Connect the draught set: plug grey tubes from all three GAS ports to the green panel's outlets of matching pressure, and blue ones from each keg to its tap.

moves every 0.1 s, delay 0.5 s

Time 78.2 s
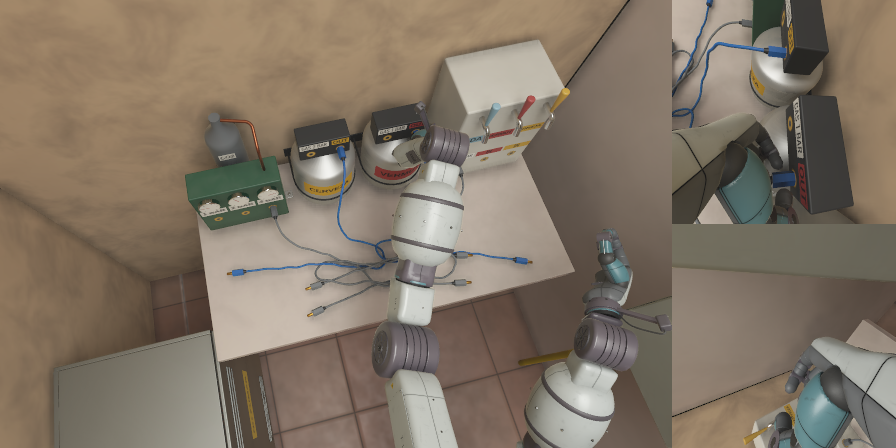C569 R641722334490475596563573526017t524532633i525585636m509554593e602788190 L553758414536557574567429521017t523468633i525416635m509446591e533743273

L521505472506518505500
L525511476507519505500
L524512479507519505500
L523513480507518505500
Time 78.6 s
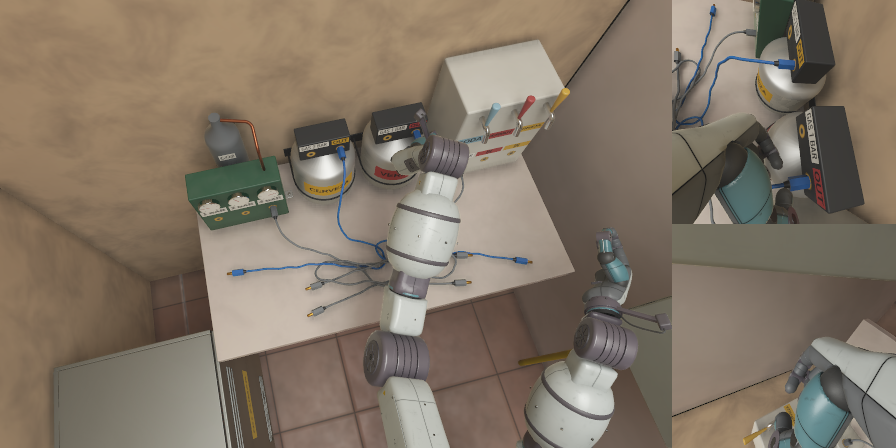C569 R641722334489475596563573526017t524532633i525585636m509554593e602788190 L551753404539556573570430516017t524468633i525416635m509445595e528750267

L522513481506518505500e483513481
L522514482506518505500e482511482
L522513484507518505500
L522515485507518505500
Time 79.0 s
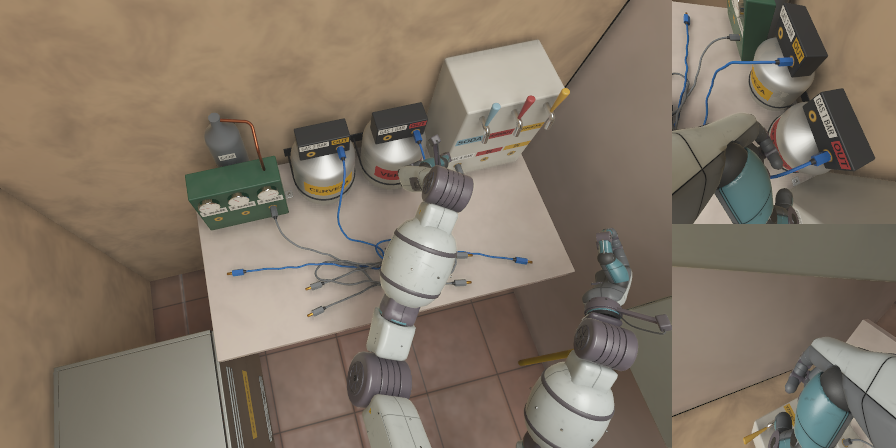C569 R641722334489475596563573526017t524532633i525585636m509554593e602788190 L559753392552553567576435493017t524468633i525416635m509446593e520761257

L521514485507518505500
L521512485507518505500
L519513485506518505500
L520513485506518505500
